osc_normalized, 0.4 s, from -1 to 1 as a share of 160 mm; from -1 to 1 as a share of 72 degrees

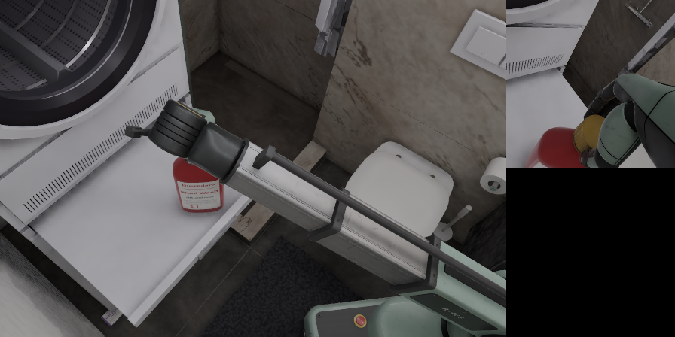R 449 594 250, -1 6 -100, 95 -30 -3, 39, tips 7 19 123, 22 71 125, 5 75 124, -13 67 121. Camera -44 553 951, 52 -10 -85, -12 -99 4

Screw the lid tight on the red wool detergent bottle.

[0.001, 0.011, 0.075, -0.004, 0.004, 0.034, 0.14, -0.018, -0.088, 0.004, 0.006, 0.053, 0.005, -0.001, 0.037, 0.001, -0.001, 0.016, -0.001]
